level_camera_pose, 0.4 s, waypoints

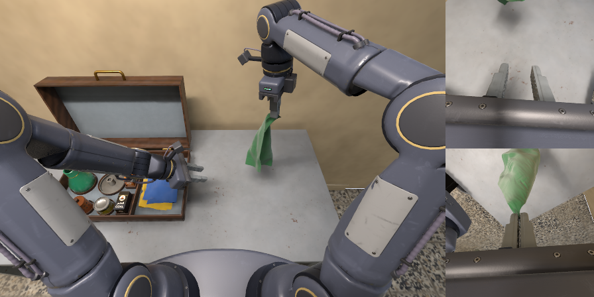R 146 379 427, 15 98 -9, 49 0 87, 2. L -73 591 356, 70 67 26, 35 0 -94, 32. Base. Head 0 52. Camera 799, 0 79 62, 100 0 0
R536595357515598491549500587002 L482648339570567526535500406032 B500500500 E500500

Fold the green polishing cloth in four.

R536595357515598491549500587000
